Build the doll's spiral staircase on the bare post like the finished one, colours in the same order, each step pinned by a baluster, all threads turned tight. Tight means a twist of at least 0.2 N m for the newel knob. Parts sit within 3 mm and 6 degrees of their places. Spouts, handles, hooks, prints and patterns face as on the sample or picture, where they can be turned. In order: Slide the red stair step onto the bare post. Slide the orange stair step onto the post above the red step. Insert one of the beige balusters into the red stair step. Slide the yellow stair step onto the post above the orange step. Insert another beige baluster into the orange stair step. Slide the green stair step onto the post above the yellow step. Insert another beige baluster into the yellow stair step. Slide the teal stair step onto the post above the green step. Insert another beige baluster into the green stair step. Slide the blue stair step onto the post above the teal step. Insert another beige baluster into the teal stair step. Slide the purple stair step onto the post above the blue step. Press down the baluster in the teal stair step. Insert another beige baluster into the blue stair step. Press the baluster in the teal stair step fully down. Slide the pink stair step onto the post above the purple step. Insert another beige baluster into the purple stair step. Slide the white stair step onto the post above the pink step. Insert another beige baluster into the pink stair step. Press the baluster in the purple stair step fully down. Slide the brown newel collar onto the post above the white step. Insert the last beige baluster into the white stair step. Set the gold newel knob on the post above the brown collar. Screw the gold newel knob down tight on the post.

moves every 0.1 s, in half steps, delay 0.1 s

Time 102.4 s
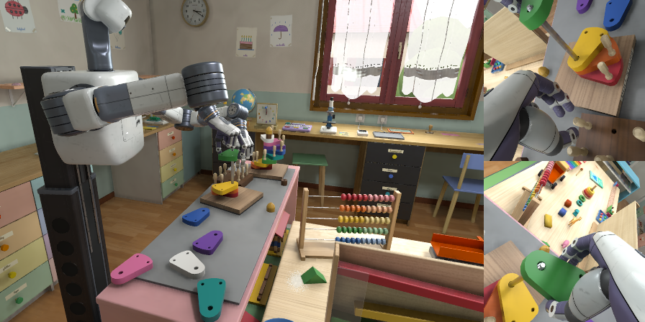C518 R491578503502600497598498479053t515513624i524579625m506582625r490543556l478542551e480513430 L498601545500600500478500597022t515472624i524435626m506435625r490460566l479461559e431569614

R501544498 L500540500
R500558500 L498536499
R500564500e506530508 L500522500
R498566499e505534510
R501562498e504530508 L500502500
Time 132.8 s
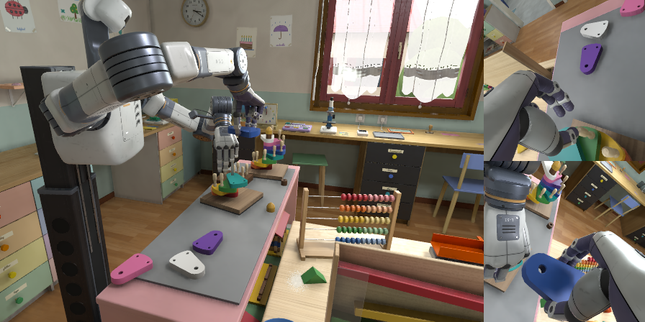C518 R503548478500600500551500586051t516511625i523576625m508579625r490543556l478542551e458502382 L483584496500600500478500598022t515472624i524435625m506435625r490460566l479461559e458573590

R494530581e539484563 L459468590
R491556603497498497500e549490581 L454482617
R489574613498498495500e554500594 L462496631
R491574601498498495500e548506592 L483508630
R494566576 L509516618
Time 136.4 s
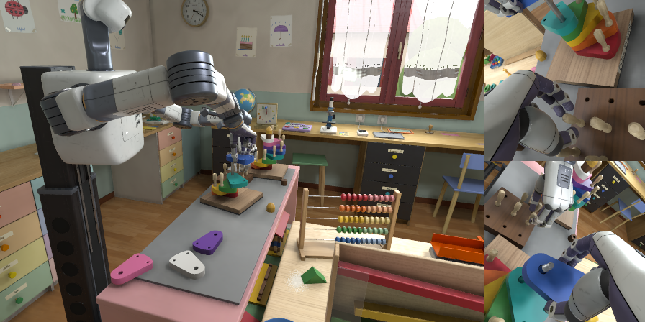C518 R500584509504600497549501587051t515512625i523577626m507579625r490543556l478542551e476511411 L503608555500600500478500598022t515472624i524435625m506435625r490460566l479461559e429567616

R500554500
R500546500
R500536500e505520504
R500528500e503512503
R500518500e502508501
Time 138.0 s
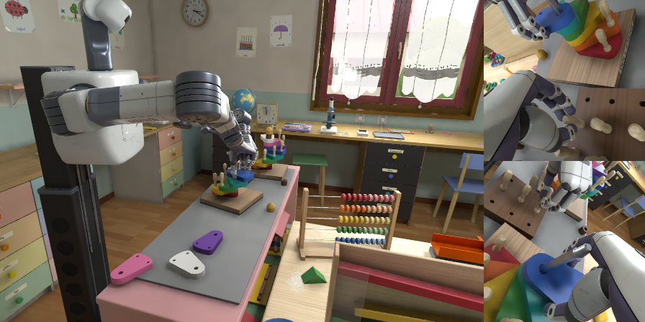C518 R500596509504600497550501587065t515505625i523585626m507586625r490542557l478541551e478518412 L503608555500600500477500597008t515466624i524443626m506443626r490460566l479461559e429567616

R497468486500504500500t500502500i500501500r500497504l501499503 L500488500t500498499i500501499m500501499
R489464464502512501500r500497504l501499506 L500470500t501493498i499502499m500502498r500500499l500500499
R479470439502524501500r500498504 L499454497t501487497i499503499m499502498r500500497l501500497
R469480408502546501500r500500502e469492427 L504440484t501489497i499504498
R462492387502566501500r500500502e463504414 L510432467i499506498m500504499r500500497
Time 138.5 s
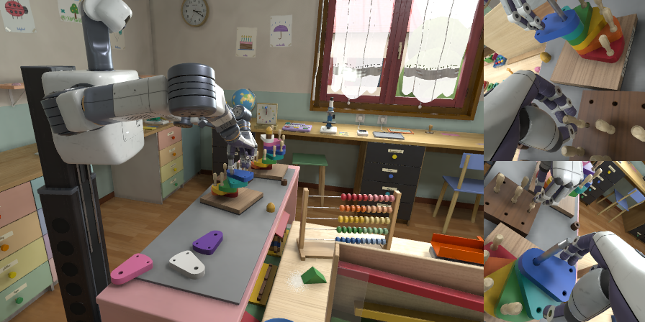C518 R497589500503600498560500580067t515506625i523588626m507588625r490539564l479539559e473514400 L503601555500600500477500597005t515464624i524443626m506445625r490460564l479461558e430565616

R460506375502578501500e461516418 L519424441i498507497m500505498r500500497l501500497
R459518371502584501500r500501502e461524424 L525420413
R460532369502586501500e463530431 L525422390r500500497
R460540369502586501500e464538440 L516426378498500499500r500500497l500500498
R460550375501584503500e468544452 L498436374
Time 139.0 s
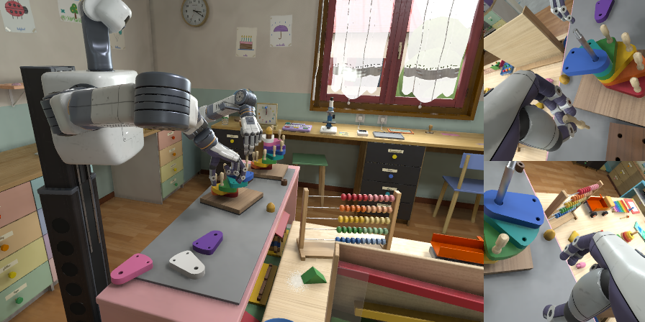C518 R487592467502600499598498522067t515506625i523588626m507588625r490540566l479539559e463520381 L508582535500600500477500597004t515464624i524444625m506446625r491460560l480461554e450565604

R460562381501582503500e471550462 L478446373498502499500
R464572398499574502500 L458464379m500503499r499499498l500499499
R473578416499564502500 L448482390498500499500
R482574445497542501500 L448506413l500499499
R490562469497522501500 L456524438t501490497i499507498m500504498r500499499l500499499
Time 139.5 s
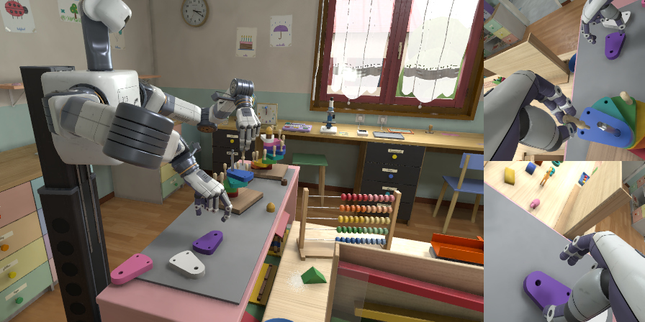C518 R479609441500600501591500459067t515506625i523588626m507588625r490540566l479539559e457534373 L500572504501600499477501597004t515464624i524444625m506446625r490460557l479460552e463566589

R494540487497510501500 L468540459497500501500r500498499
R499522497 L481544476l500499499
L493534491
L499520497
R500500500 L500508500
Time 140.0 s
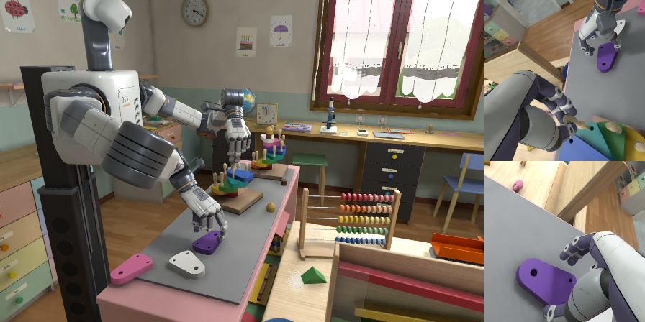C518 R478616439500600500588500453067t515506625i523588626m507588625r490540566l479539559e457538374 L494580496500600498477502597004t515464624i525444626m506446625r490458556l478459551e462571587

hold
hold
L500500500500502500500
hold
R500502500
R500508500e503500503 L502502501498500499500
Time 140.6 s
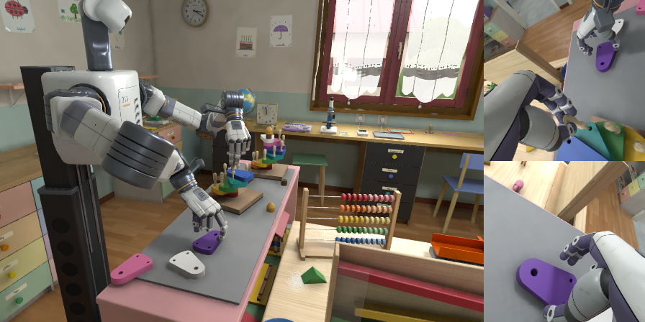C518 R478616439500600500588500453067t515506625i523588626m507588625r490540566l479539559e457538374 L494581496500600498478502598004t515464624i525444626m506446625r490458556l478459551e461571587

R500518500e504504501 L502506501
R500532500e505512504 L502512501496500499500
R500534500 L502516501
R500526500 L502518501
R500514500 L500520500
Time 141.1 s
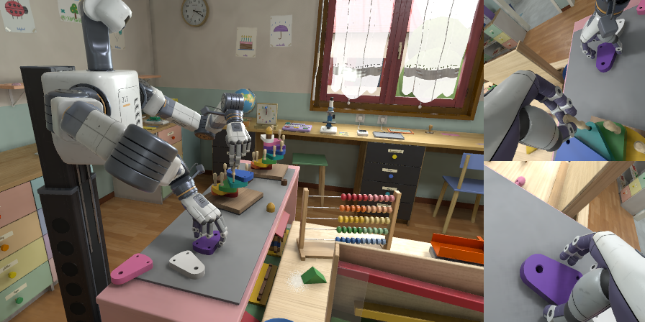C518 R478622439500600500588500453067t515506625i523588626m507588625r490540566l479539559e458541375 L495584496501600496478504597004t515464624i525444626m506446625r490458556l478459551e459573588

L500520500i498508497r500499500
L500520500
L500518500
L500514500t503490497m500501500
hold
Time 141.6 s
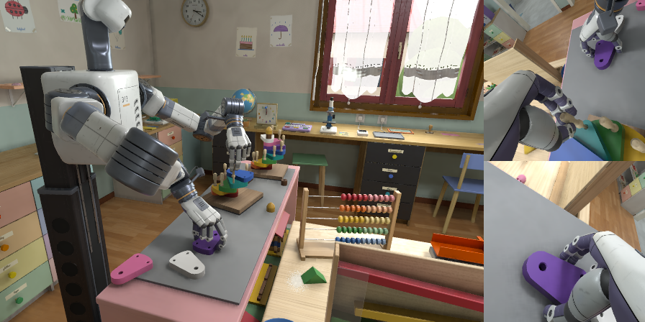C518 R478623439500600500588500453067t515506625i523588626m507588625r490540566l479539559e458542375 L495587496501600495478505597003t514464624i525444626m506449624r490457556l478459551e458574588

hold
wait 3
R502500501 Lt504490497m500499500
hold
hold
R502500501502498501500t500504500i500496500m500495500 Lt502495499i498505499
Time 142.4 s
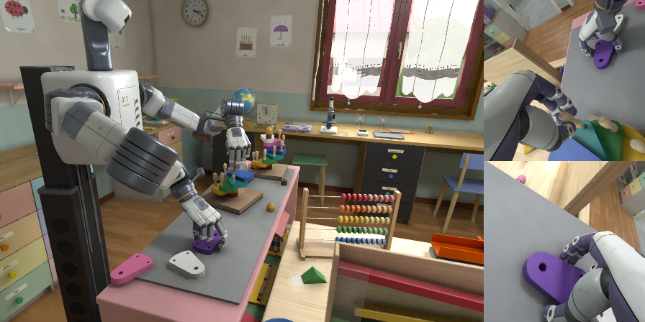C518 R478623439500600500588500453067t515506625i523588626m507588625r490540566l479539559e458542375 L495587496501600495478505597003t514463623i525444626m506448624r490457556l478459551e458575588

Lt500501500i500501500m500501500
R500500500500498500500t500504500i500496500m500495500 Lt500503500i500498500m500498500
Rt500504500i500496500m500495500 L502500501499502502500t500505500i500497499m500496500
R500500500500498500500t500504500i500496500m500495500 L500480500t500508500i500490499m500488501r500501502l500501501
Rt500504500i500495500m500495500 L501456498500500500500t500506500i499491499m500488501r500500504l501503503
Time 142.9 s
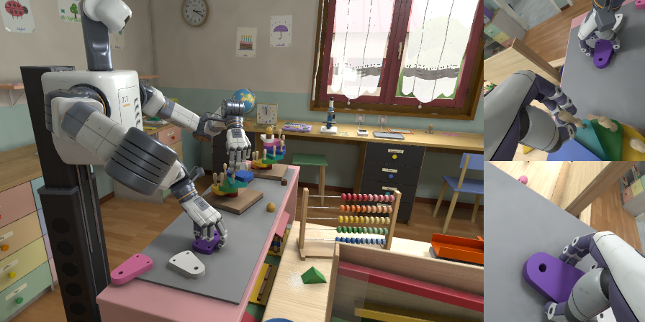C518 R478623439500600500589500454057t515510625i523583626m507582625r490540566l479539559e458541375 L495588496500600495479505598009t514467624i525441626m506445624r490457556l478459551e458574588

Rt500499500i500495500m500501500 L499446491503500499500t500503501i499495500m500492501r500502506l501502505
R500500500500498500500i500495500 L502450484504500499500i499500500r500501503
Ri500495500 L502476475506500502500r500503504
Rt500508499i500498499m500495499r500500499 L504500472508500503500t501500500r500502503l500499503
Rt501517498i500495499m499491498r500500497l500500498 L503518480r500501503l500500504
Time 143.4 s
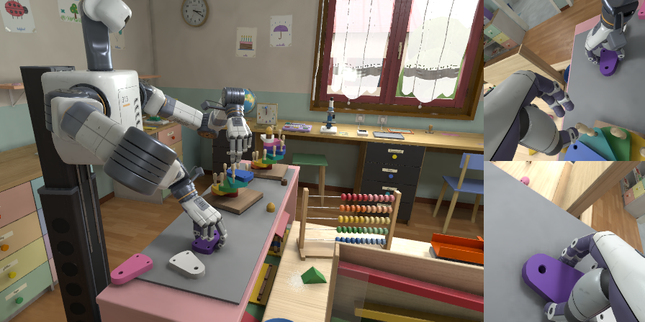C518 R478623439500600500590500455056t515509625i523577626m507582625r490540566l479539559e458541374 L495578492500600498479501598022t514471625i524435625m506435625r490460563l479461556e465569582

Rt501524497i499492499m499489498l501500497 L502526494r500500502l500500502
R500500500t501521497i499491499r500500497 L499536504l500500501
Rt501521497i499489498m500488498r500500497l501501497 L497542508r500499501l500500501
Rr500500497 L499540504
R504496501r500500497l500500498 L502534501t498505501
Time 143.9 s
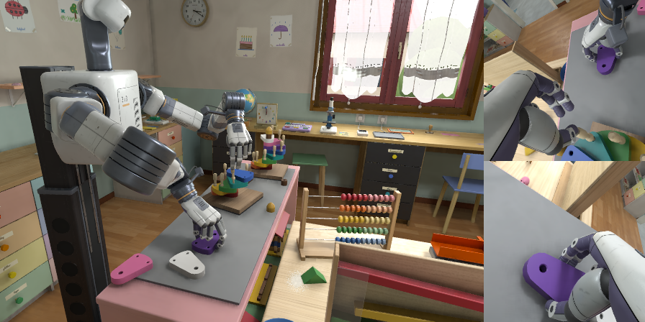C518 R478623439500600500590500455051t515512624i523577625m506580625r490540562l480539556e458541374 L495583491500600500479500598016t516466623i524435625m506435625r490460565l478461559e464572582

R506480502500498500500r500500497l500500498 L504534501t498509503
R508460507500492500500 L504536506t498512504
R512440513500482500500r500501497l500501498e495454490 L504536508t498515504
R520426522500468500500e492438487 L500538506t498517505
R532418530500454500500 L501536504t497520505
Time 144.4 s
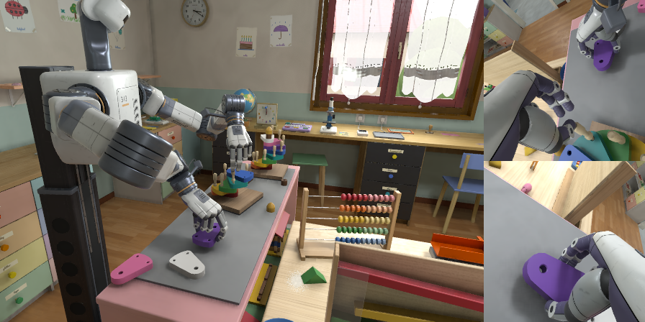C518 R479614441501600500593500463051t515512624i523577625m507580625r491541558l479540553e457533373 L495584491501600499479501598011t516461621i524435625m506435625r490459566l478461560e463572582

R538416541500440500500r499501499l500501499 L502528505t497522505
R547416553500428500500 L502508505t497524505
R552420563500424500500e485432495 L504486508t497526505
R551424571501422498500r500501499l500501499e496432511 L508462518500498500500t498519503
R548426579501420498500 L514442533t500498500
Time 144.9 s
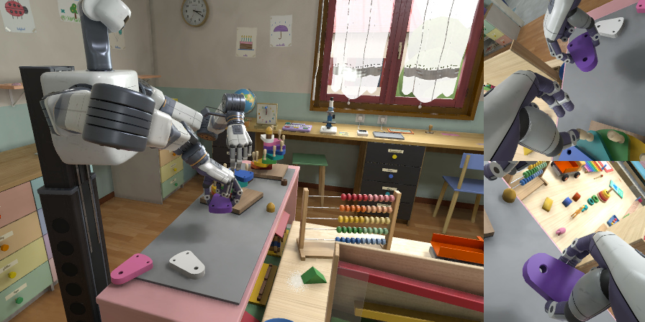C518 R490593453501600500598500520051t515512624i523577625m507579625r490542557l478541551e453516370 L495582492499600501479499598034t513484626i524435625m506435625r490459566l478461560e465570583

R544432586499420497500 L520444556t502488498
R540440589499422497500 L527462578t502486498
R535446591501424498500 L535486604
R531452592501426498500 L535504621t500496499
R522454597499426497500 L520522633t500498500
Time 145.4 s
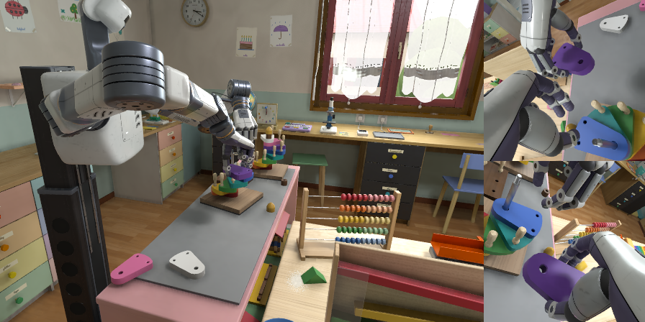C518 R499577475502600500563499578051t515512624i523577625m507579625r490542556l478542551e460504383 L502573511500600500478500597023t515473625i524435625m506435625r490459566l478461560e459565596

R516458603499424497500 L504536637
R507464605498426499500 L484550639
R501474603498432499500e557540584 L472560632
R497482592501446498500e546528585 L462570618
R495490579501460498500 L457574603
